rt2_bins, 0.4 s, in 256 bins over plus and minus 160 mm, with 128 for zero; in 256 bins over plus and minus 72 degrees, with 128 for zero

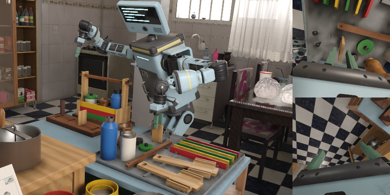R 491 -369 1136, 23 -8 -97, 33 94 0, 110. L 299 499 880, -1 0 -100, 87 49 -1, 30. Base. Camera 1091 1837 1397, -46 -86 -23, -89 45 7

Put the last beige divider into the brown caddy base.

0 128 128 128 128 128 128 0 128 128 117 128 128 128 185 128 128 128
